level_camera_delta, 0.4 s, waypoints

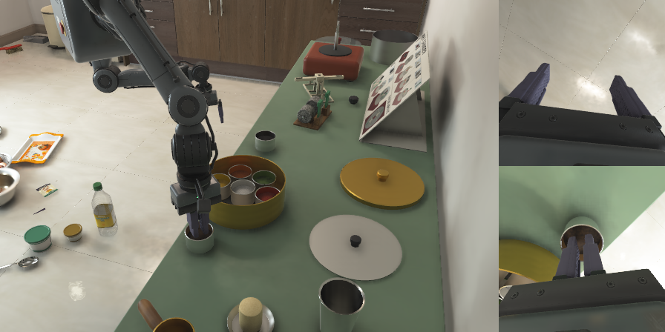R -111 629 679, 0 100 0, -88 0 -47, 12. L -167 816 1533, 12 99 -11, -99 12 -6, 94. Base. Camera 1352, 0 56 83, 100 0 0

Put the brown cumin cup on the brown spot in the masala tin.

R500503500500500500521 L500500500 B500500500
